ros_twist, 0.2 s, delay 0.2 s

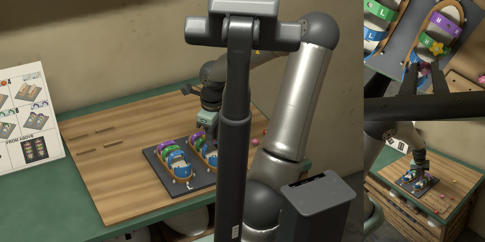R 433 -84 103, 1 -1 -100, 60 -80 1, 20. Base. Camera -688 532 1141, 72 -33 -61, -42 -91 -1

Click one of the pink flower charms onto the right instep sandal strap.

twist: {linear: {x: 0.001, y: -0.001, z: -0.006}, angular: {x: 0.00, y: 0.00, z: 0.00}}
gripper: {position: 0.000}
cmd_vel: {linear: {x: 0.000, y: 0.000}, angular: {z: 0.00}}
